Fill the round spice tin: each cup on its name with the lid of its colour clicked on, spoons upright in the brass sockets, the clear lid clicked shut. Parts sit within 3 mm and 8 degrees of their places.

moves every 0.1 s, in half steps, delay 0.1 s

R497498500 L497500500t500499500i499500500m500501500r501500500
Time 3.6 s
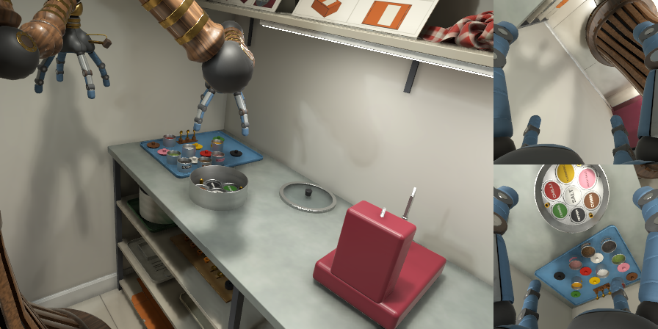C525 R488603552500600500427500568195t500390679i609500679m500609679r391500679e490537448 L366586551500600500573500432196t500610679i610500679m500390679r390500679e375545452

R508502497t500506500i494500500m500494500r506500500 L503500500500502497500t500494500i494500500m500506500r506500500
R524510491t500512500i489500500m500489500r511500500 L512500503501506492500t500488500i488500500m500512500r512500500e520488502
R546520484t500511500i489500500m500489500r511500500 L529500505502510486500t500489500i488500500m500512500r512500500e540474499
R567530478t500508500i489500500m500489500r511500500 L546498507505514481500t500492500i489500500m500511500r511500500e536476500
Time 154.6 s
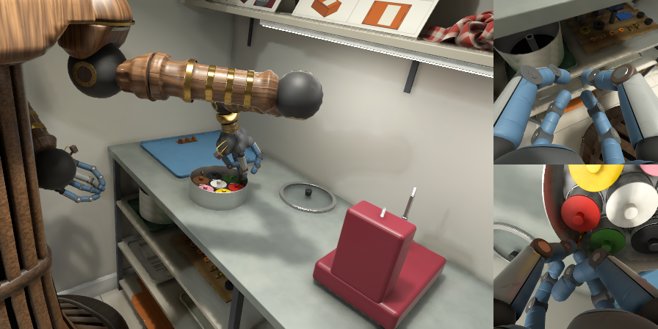C525 R511649547532594511469500595000t500489679i474500621m500508678r460500679e530548451 L379684554584549522551440439029t500525678i524500678m500476678r476500678e384618464

R494518500
R496516500
R496508501
hold
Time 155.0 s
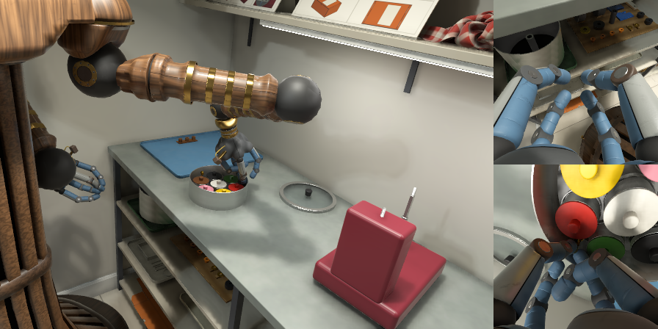C525 R510653548532594511469500595000t500489679i474500621m500508678r460500679e530552452 L379684554584549522551440439029t500525678i524500678m500476678r476500678e384618464

R497498499
R497498499
Rt500493500m500506501
Rt500491500
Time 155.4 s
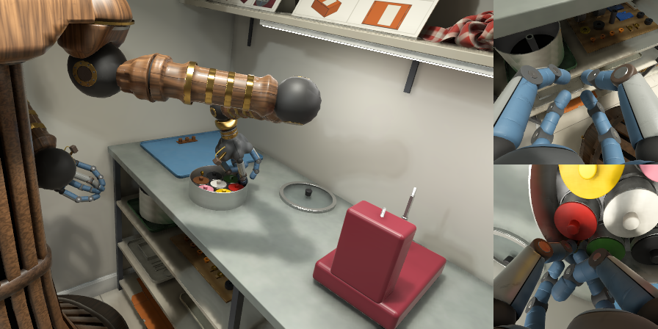C525 R510654548532594511469500595000t500489679i474500621m500508678r460500679e530552452 L379684554584549522551440439029t500525678i524500678m500476678r476500678e384618464

Rt500491500m500506501
Rt500497500m500505501
Rt500503500m500502500
Rt500509499
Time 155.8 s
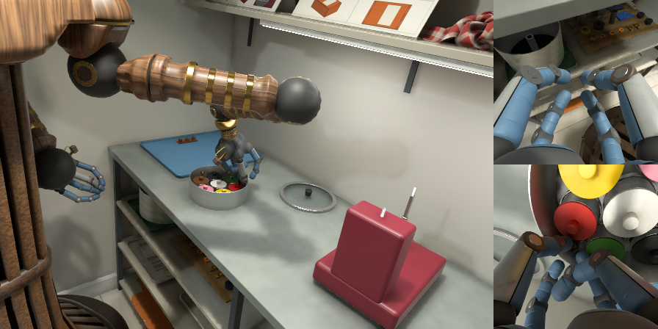C525 R510654548532594511469500595014t500480679i474500621m500514678r460500679e530552452 L379684554584549522551440439029t500525678i524500678m500476678r476500678e384618464

Rt500505500m500499500
Rt500501500
hold
hold
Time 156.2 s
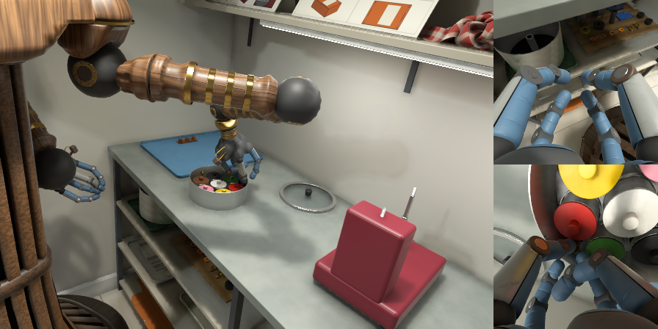C525 R510654548532594511469500595009t500486679i474500621m500515679r460500679e530552452 L379684554584549522551440439029t500525678i524500678m500476678r476500678e384618464

hold
hold
hold
Rm500501500
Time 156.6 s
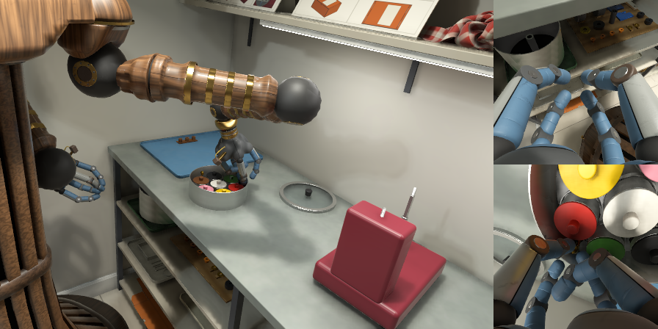C525 R510654548532594511469500595009t500485679i474500621m500514679r460500679e530552452 L379684554584549522551440439029t500525678i524500678m500476678r476500678e384618464

hold
hold
R497488499
R497474499
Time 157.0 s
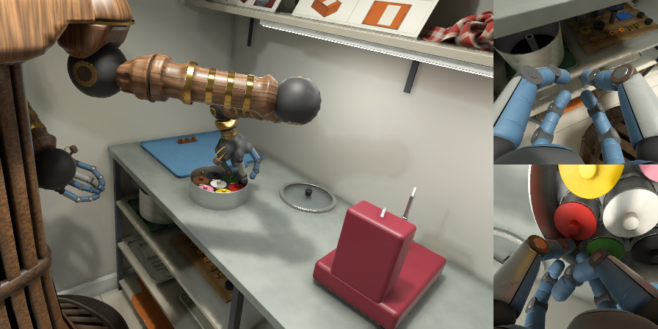C525 R510654548532594511469500595010t500485679i474500621m500515678r460500679e530552452 L379684554584549522551440439029t500525678i524500678m500476678r476500678e384618464

R497458499
R497446499
R497450499e499464496
R497462499
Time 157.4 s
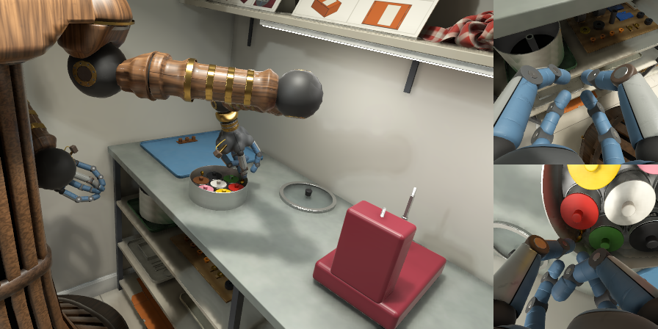C525 R510645548532594511469500595010t500485679i474500621m500515679r460500679e530547451 L379684554584549522551440439029t500525678i524500678m500476678r476500678e384618464

R498476501
R499490498
hold
hold
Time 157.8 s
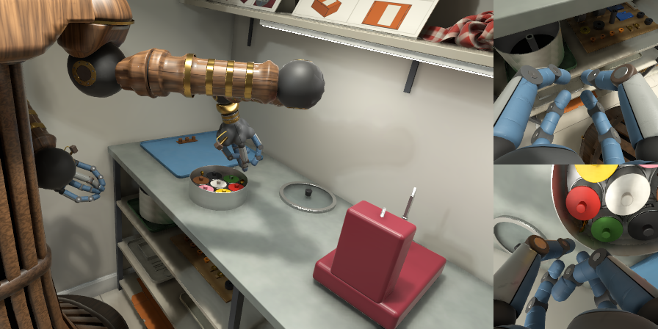C525 R510640548532594511469500595010t500485679i474500621m500515679r460500679e529543451 L379684554584549522551440439029t500525678i524500678m500476678r476500678e384618464

R500498500t500498500i502500507m500502500r504500500
R513496501t500488500i546500554m500512500r513500500
R531494503499500503500t500487500m500512500r512500500
R553494505498500507500t500491500i536500534r508500500
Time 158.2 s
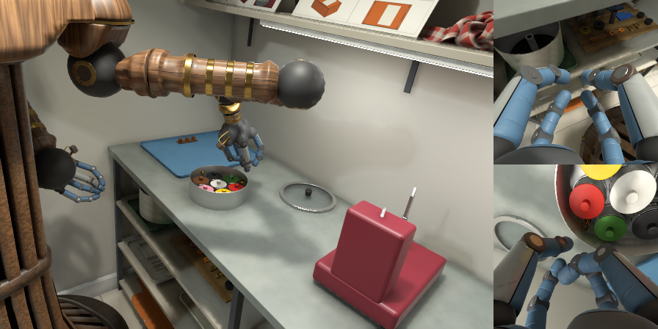C525 R513640548532594511469500595023t500478679i493500655m500521678r467500679e529542450 L379684554584549522551440439029t500525678i524500678m500476678r476500678e384618464

R572494508497500510500i524500514
R587492508496500512500i513500507e498494484
R594490510496500512500e498492490
R594490510497500514500
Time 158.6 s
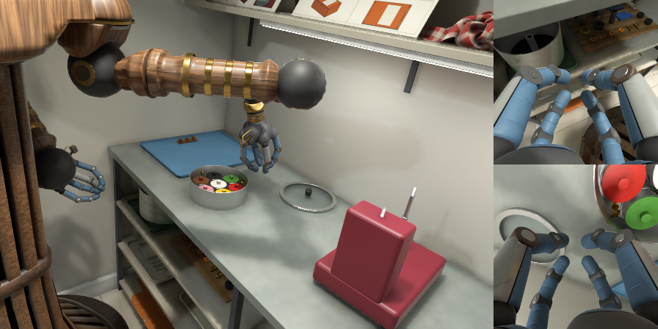C525 R530639550524597508469500595035t500472679i526500678m500527678r472500679e529541446 L379684554584549522551440439029t500525678i524500678m500476678r476500678e384618464

R594490510495500515500
R596490509495500515500
R594490510495500515500e504514533
R594492510495500515500e504512543
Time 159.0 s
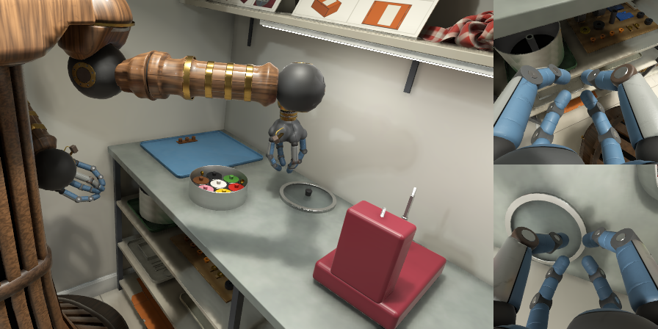C525 R552637552511599504469500595035t500472679i527500679m500527678r472500679e529543448 L379684554584549522551440439029t500525678i524500678m500476678r476500678e384618464

R592494511496500512500
R585504509497500508500
R571514506498500505500
R545520504
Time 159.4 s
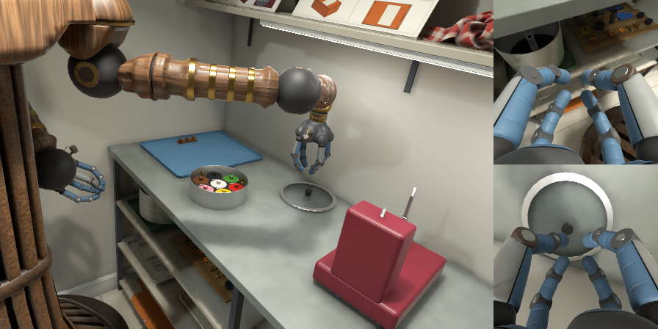C525 R572638555501600501468499595035t500472679i527500679m500527678r472500679e530547458 L379684554584549522551440439029t500525678i524500678m500476678r476500678e384618464

R520522501499500498500
R504512499
R497502499
hold
